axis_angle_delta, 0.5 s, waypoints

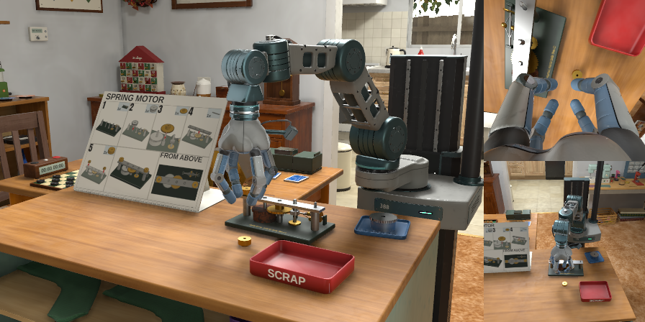R 663 -173 100, 1 0 -100, 84 -54 1, 41, tips 0 -30 157, 30 0 157, 0 30 157, -30 0 157. Base. Camera 1602 385 423, -84 -50 -23, -51 86 -1

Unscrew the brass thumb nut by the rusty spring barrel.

position: -4.6 -2.4 2.4; rotation: 0.01 0.00 -1.00 58.3; thumb: 0.0 0.0 0.0; index: 0.0 0.0 0.0; middle: 0.0 0.0 0.0; ring: 0.0 0.0 0.0
